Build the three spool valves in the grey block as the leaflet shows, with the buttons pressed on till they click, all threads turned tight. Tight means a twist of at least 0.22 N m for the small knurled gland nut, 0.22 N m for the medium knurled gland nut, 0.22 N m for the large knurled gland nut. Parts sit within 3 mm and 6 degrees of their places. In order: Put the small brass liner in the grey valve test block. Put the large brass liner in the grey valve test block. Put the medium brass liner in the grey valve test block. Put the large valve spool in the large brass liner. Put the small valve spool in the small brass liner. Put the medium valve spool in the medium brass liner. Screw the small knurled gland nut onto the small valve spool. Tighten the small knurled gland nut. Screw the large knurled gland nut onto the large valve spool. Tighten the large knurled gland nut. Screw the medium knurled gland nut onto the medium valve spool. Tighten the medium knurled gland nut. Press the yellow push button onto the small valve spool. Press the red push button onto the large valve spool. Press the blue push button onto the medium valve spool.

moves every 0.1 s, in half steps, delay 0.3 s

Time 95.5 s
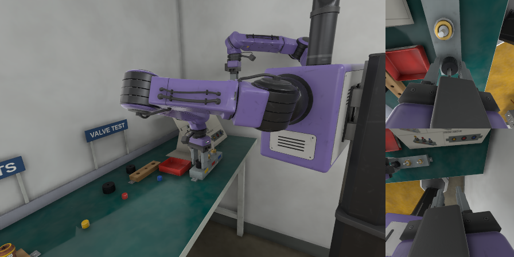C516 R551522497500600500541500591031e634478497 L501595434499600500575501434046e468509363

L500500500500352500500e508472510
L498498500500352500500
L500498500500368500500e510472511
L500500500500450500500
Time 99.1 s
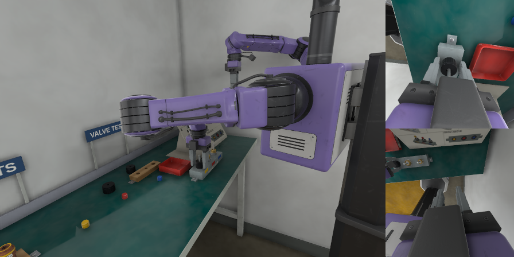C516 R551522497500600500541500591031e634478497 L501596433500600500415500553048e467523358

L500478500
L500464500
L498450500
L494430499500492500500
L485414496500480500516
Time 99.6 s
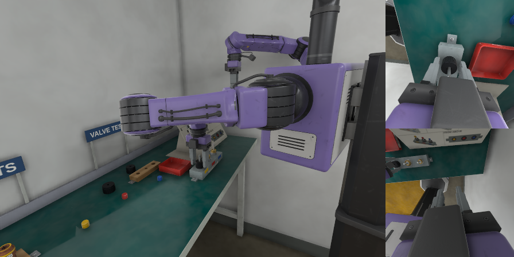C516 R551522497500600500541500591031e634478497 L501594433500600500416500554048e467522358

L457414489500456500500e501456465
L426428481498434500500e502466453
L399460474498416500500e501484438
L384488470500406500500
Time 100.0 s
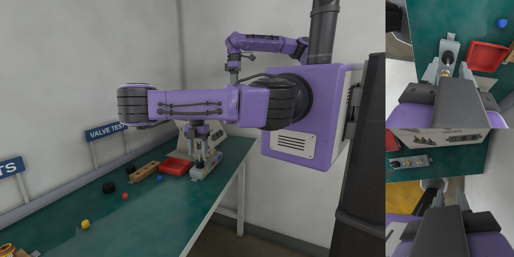C516 R551522497500600500541500591031e634478497 L499581433500600500412500547064e467516356

L377512466500402500500
L377520466500402500500
L377524466500402500500
L376524468500402502500
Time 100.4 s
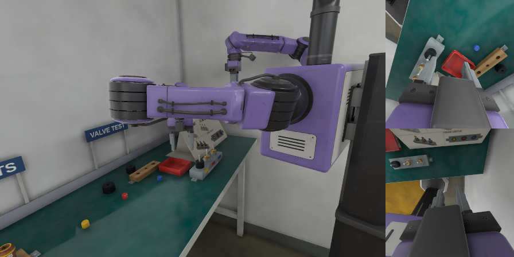C516 R551522497500600500541500591031e634478497 L482574428500600500400500499064e468512347

L376524468500402502500e502508484
L376524468500402500500e501514488
L377524466500402500500
L377524466500402502500
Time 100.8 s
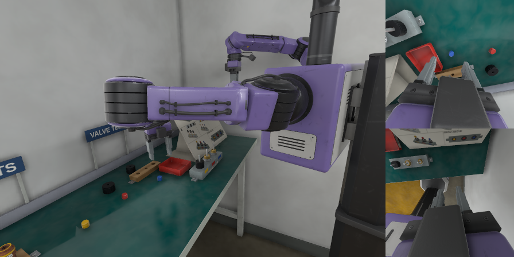C516 R551522497500600500541500591031e634478497 L460579422500600500419500442064e468513340

L378524469500402502500
L380524469500406502500
L383526472500416502500
L392528472500432502500
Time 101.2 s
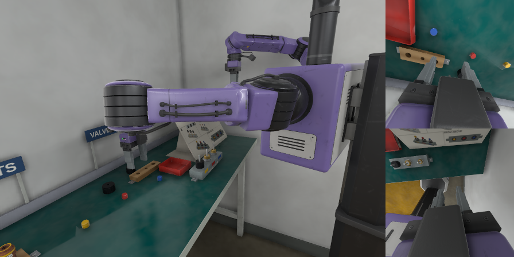C516 R551522497500600500541500591031e634478497 L438583416501600500466500406064e469514339

L413532478500456502500
L438536484500476502500
L467534493
L488528499e498520510
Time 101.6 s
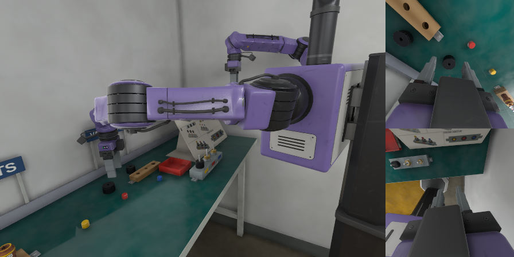C516 R551522497500600500541500591031e634478497 L418587411500600500515500401064e468515344

L498516501e500514502
hold
hold
hold
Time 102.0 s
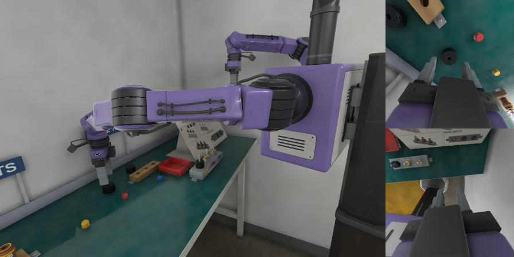C516 R551522497500600500541500591031e634478497 L412593410500600500522500402064e467518349

L501512502
L500528502
L500542502
L498548500
L500542500
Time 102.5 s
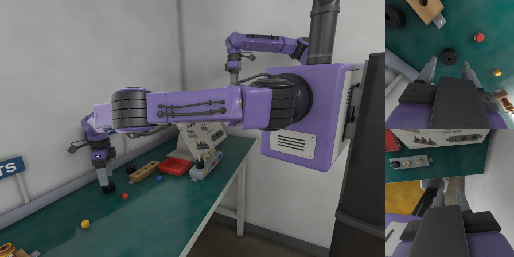C516 R551522497500600500541500591031e634478497 L412594409500600500521500402064e467519349

L500532500
L500518500
hold
hold
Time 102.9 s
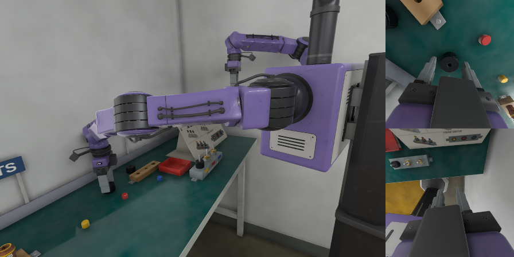C516 R551522497500600500541500591031e634478497 L412602410500600500521500402064e467522351

L500500500500500500469
hold
hold
hold
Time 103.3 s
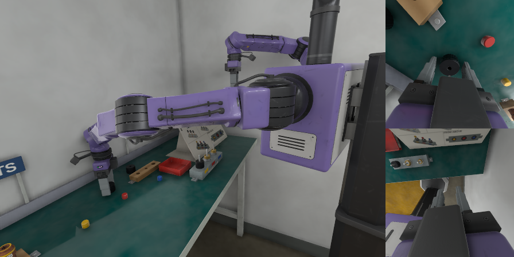C516 R551522497500600500541500591031e634478497 L412604410500600500521500402064e467522352

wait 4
L500492500
L502478500500498500500
L510456502500494500500
L525438508500484500500
L554432522500462498500
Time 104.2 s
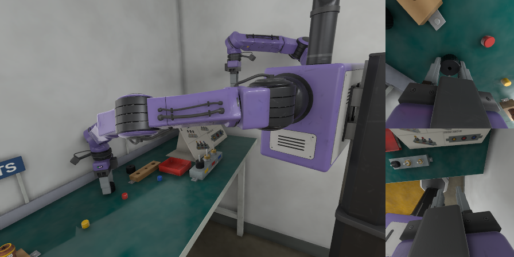C516 R551522497500600500541500591031e634478497 L412604410500600500521500402044e467522352

L582438534500438498500e504464468
L603454541500418498500e502472476
L612468545500404498500
L616476546500398498500
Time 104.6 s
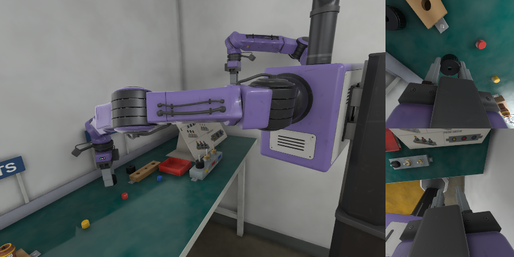C516 R551522497500600500541500591031e634478497 L416595411499600500531500405044e467518348

L616480546500396498500
L618482547499396498500e503470513
L618482547499396498500e502470523
L618482547499396498500e503468528
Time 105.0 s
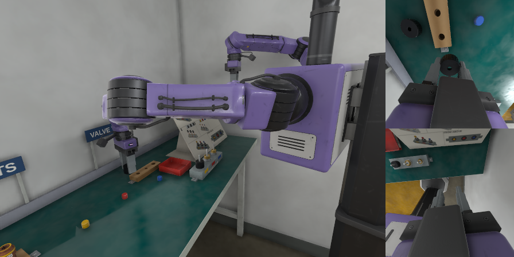C516 R551522497500600500541500591031e634478497 L434588419499600500575501434044e468512344

L616482546500396498500
L617482545500396498500
L617480545500394498500
L614480546500394498500e518448560
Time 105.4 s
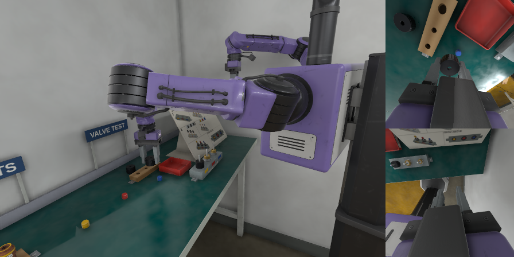C516 R551522497500600500541500591031e634478497 L454585427499600500600501491044e468506348

L614482546500396498500e522448566
L614482546500396498500e529448572
L614482546500398500500e536444575
L617484545500402500500e546444580
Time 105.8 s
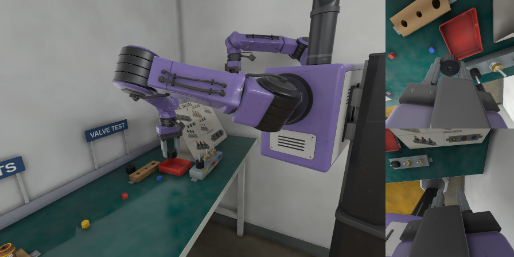C516 R551522497500600500541500591031e634478497 L474582435500600500585500552044e470498356

L615486544500414498500e551448581
L602498539500438498500e547464574
L582512534500462498500e537482563
L550528521500482498500e521502547
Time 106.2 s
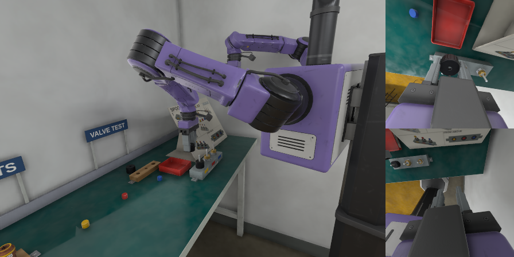C516 R551522497500600500541500591031e634478497 L494579443499600500540501592044e476488370

L522538510e509512531
L506536501e500516516
L500526500502500500500e498512510
hold
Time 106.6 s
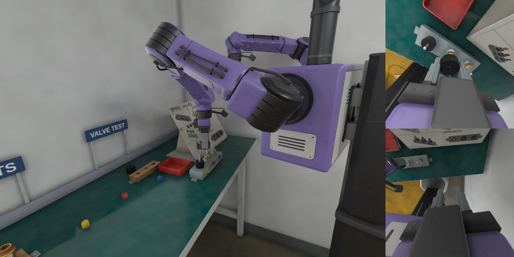C516 R551522497500600500541500591031e634478497 L510580450500600499511501599044e483483382

L500504500
hold
hold
hold
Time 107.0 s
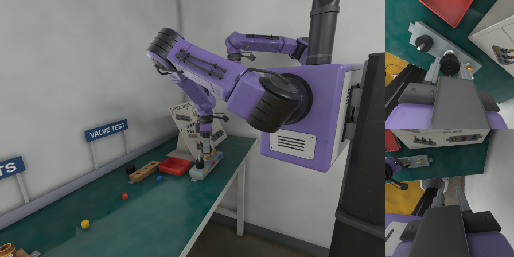C516 R551522497500600500541500591031e634478497 L510586450500600500510500599044e483485384

L500502498
L502504499
L502508499
L502510500
L500512500
L500514500
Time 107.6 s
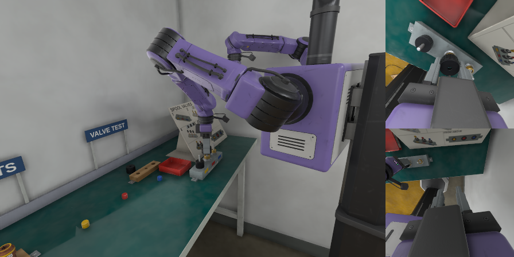C516 R551522497500600500541500591031e634478497 L511586450500600500510500599044e483486384

L500514500
L500512500
L500512500
L500512500
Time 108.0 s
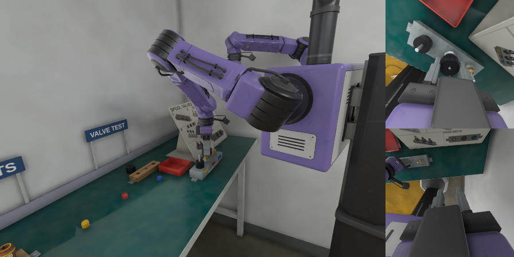C516 R551522497500600500541500591031e634478497 L511588450500600500511500599044e483486385

L500514498
L500514500
L500514500
L500512500e497512503
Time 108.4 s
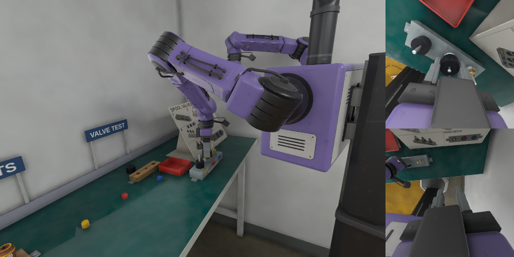C516 R551522497500600500541500591031e634478497 L511591450500600500511500599044e483488387

L500512500
hold
L500504498
hold
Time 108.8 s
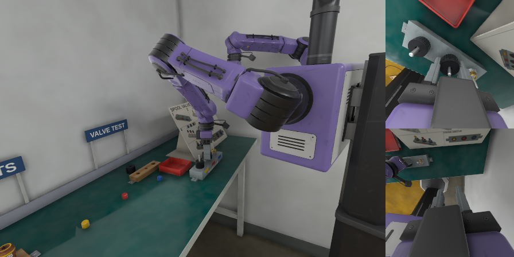C516 R551522497500600500541500591031e634478497 L511593450500600500510500599044e483489388

hold
L499502498500546500500
L499504498500592500500e476532488
L499504498500628500500
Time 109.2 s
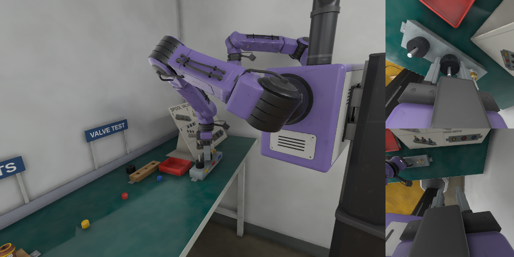C516 R551522497500600500541500591031e634478497 L511594450500600500510500599044e483490388

L497504497500636500500e470548482
L497504497500638500500
L497504497500640500500e474548481
L497504497500640500500
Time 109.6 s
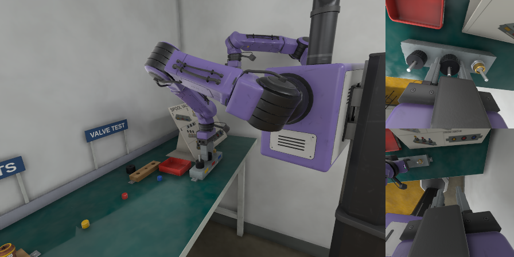C516 R551522497500600500541500591031e634478497 L511594450500600500559500580044e480493386

L497504497500640500500e480544482
L496504499502638500500
L496504499502638500500e484542483
L496504499502640500500
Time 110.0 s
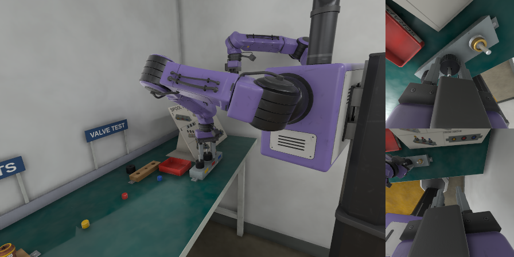C516 R551522497500600500541500591031e634478497 L511594450500600500600500510044e476501383

L496504499500640500500e488540489
L496504499500640500500
L496504501500638500500e490540489
L496504501500638500500
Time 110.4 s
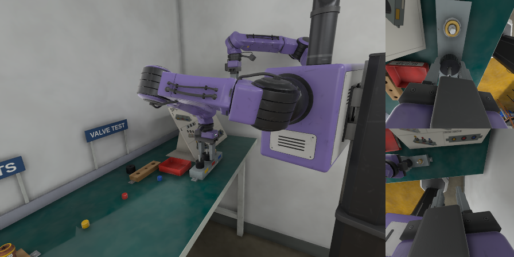C516 R551522497500600500541500591031e634478497 L510594450500600500574500433044e474507381

L498504501502638500500e494540492
L498504501502640500500
L498504501500640500500e496536491
L498504501500640500500
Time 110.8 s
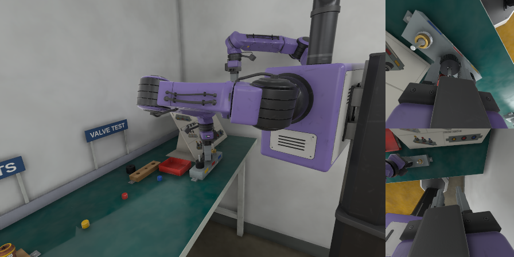C516 R551522497500600500541500591031e634478497 L510594450500600500500500400044e472513380

L498504500500640500500e498534493
L500504500500640500500
L500504500500638500500e498536491
L500504500500638500500
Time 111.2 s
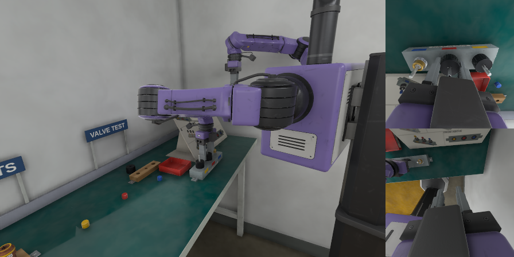C516 R551522497500600500541500591031e634478497 L510594450500600500425500434044e472519379

L500504500500638498500
L500504498500640498500e500530492
L500504498500632500500
L499504498500594500500
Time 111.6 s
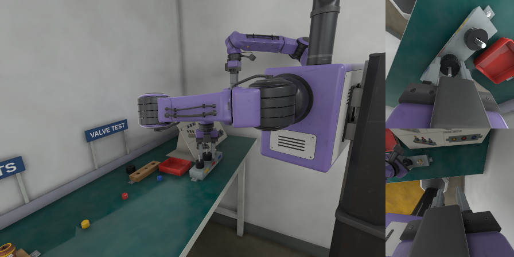C516 R551522497500600500541500591031e634478497 L511594450500600500401500511044e472524378

hold
hold
hold
hold
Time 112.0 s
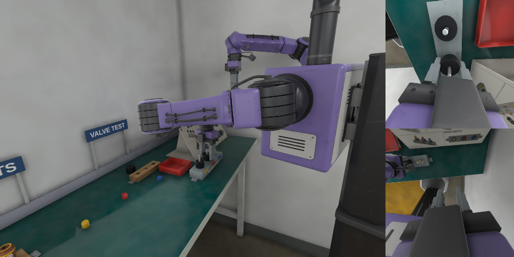C516 R551522497500600500541500591031e634478497 L511594450500600500430500572044e472528377

L498500500
hold
hold
hold
L500500500
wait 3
L500500500500492500510
L498502500500452500500
L498504500500404498500e500486502
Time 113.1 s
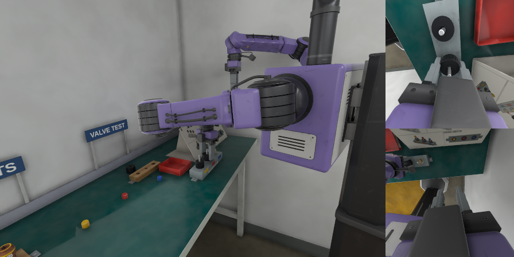C516 R551522497500600500541500591031e634478497 L511594450500600500433500574044e472528377

L498502500500370498500
L498500500500356500500e500476506
L498500500500354500500
L498500500500354500500e500470506
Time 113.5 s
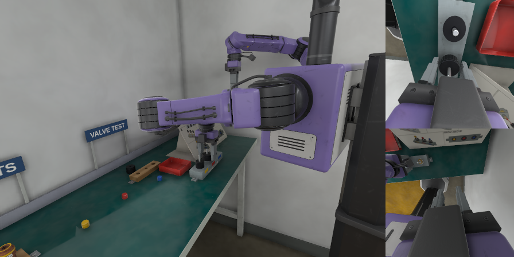C516 R551522497500600500541500591031e634478497 L511595450500600500411500546054e472526377

L496500499500354500500e501470504
L498500500500352500500
L499498498500352500500e503468505
L500498498500352500500
